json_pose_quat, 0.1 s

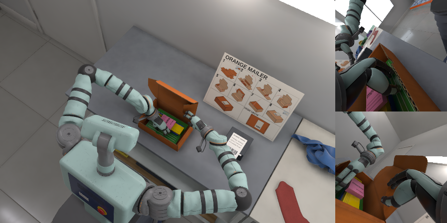R 524 -93 948, 21 67 -71, 21 67 71, 31, tips 13 18 104, 18 61 106, 3 63 106. L 438 3 848, 5 -1 -100, -4 100 -1, 31, tips 13 -18 104, 18 -62 106, 4 -61 105. Base. Camera -121 -403 2300, 40 27 -87, 57 -82 1
{"right": {"position": [0.524, -0.093, 0.948], "rotation": [0.059, 0.141, 0.913, 0.378], "gripper": 0.031, "thumb": [0.013, 0.018, 0.104], "index": [0.018, 0.061, 0.106], "middle": [0.003, 0.063, 0.106]}, "left": {"position": [0.438, 0.003, 0.848], "rotation": [0.025, -0.018, 0.999, -0.006], "gripper": 0.031, "thumb": [0.013, -0.018, 0.104], "index": [0.018, -0.062, 0.106], "middle": [0.004, -0.061, 0.105]}, "base": [0.000, 0.000, 0.000]}

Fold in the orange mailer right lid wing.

{"right": {"position": [0.494, -0.111, 0.948], "rotation": [0.042, 0.101, 0.918, 0.380], "middle": [0.003, 0.064, 0.107]}, "left": {"position": [0.438, 0.004, 0.835], "rotation": [0.025, -0.018, 1.000, 0.000], "gripper": 0.016, "thumb": [0.016, -0.023, 0.104], "index": [0.018, -0.061, 0.106]}}
